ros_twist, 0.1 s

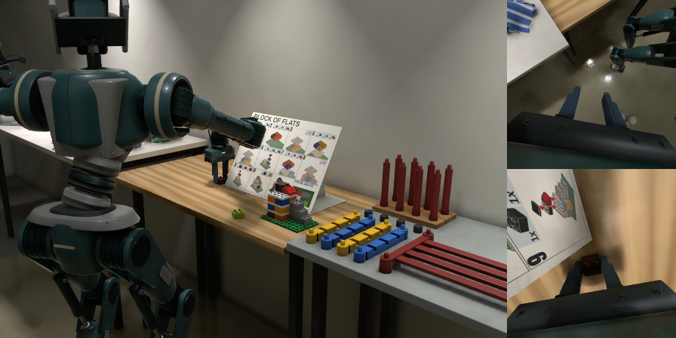R 534 -171 20, 0 0 -100, -84 55 0, 34. L 285 501 322, 9 -33 -94, -97 -24 -1, 40. Base. Camera -1185 -809 584, 92 27 -28, 28 -96 -1

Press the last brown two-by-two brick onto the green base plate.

right_twist: {linear: {x: 0.000, y: 0.000, z: 0.000}, angular: {x: 0.00, y: 0.00, z: 0.00}}
right_gripper: {position: 0.000}
left_twist: {linear: {x: 0.000, y: 0.000, z: 0.000}, angular: {x: 0.00, y: 0.00, z: 0.00}}
left_gripper: {position: 0.040}
cmd_vel: {linear: {x: 0.000, y: 0.000}, angular: {z: 0.00}}
